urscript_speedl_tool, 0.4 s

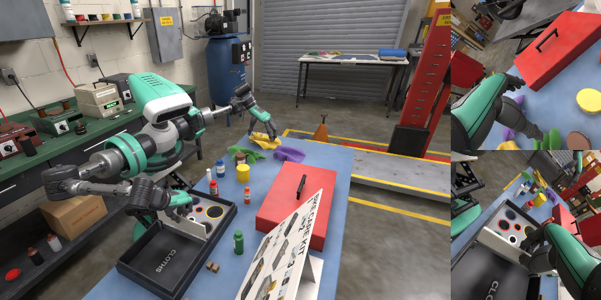R -176 557 556, 5 100 3, 50 -5 86, 1, tips 15 38 124, 25 54 125, 6 54 125, -10 43 56, -22 42 51. L 135 483 969, 0 100 0, -82 0 57, 96, tips 15 12 123, 21 -106 124, 4 -106 125, -13 -107 122, -28 -104 102. Base. Camera 663, -3 49 87, 100 5 0

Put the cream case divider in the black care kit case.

speedl(in_tool([0.000, 0.000, 0.017, 0.00, 0.00, 0.00]), a=5) # right
rq_move(254) # right
set_thumb([0.000, 0.000, 0.000]) # right
set_index([0.000, 0.000, 0.000]) # right
set_middle([0.000, 0.000, 0.000]) # right
set_ring([0.000, 0.000, 0.000]) # right
set_little([0.000, 0.000, 0.000]) # right
speedl(in_tool([0.000, 0.000, 0.000, 0.00, 0.00, 0.00]), a=5) # left
rq_move(0) # left
set_thumb([0.000, 0.000, 0.000]) # left
set_index([0.000, 0.000, 0.000]) # left
set_middle([0.000, 0.000, 0.000]) # left
set_ring([0.000, 0.000, 0.000]) # left
set_little([0.000, 0.000, 0.000]) # left
set_base([0.000, 0.000, 0.000])
